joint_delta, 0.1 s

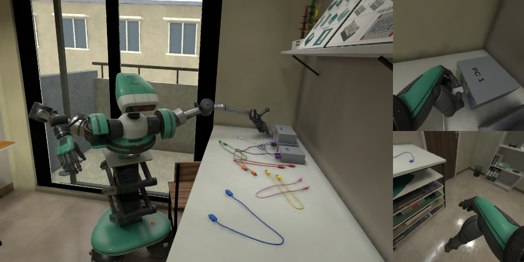R joints 84 130 -47 138 116 -48 45, 416 -337 72, 15 44 -88, 94 -34 -1, 96, tips 15 -12 123, 21 106 124, 4 106 125, -13 107 122, -28 104 102. L joints 16 113 -44 44 -78 43 -68, 304 950 22, 47 42 -78, 73 -68 7, 4, tips 15 -33 107, 18 -59 108, 7 -45 63, -10 -43 56, -22 -42 51. Torso joints 94. Base. Camera 1568 -481 568, -81 51 -29, 52 85 5

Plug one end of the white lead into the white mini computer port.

R497498503500498500503500 L470506501510477485526496t505484490i504516489m500500500r500500500l500500500 B500500500
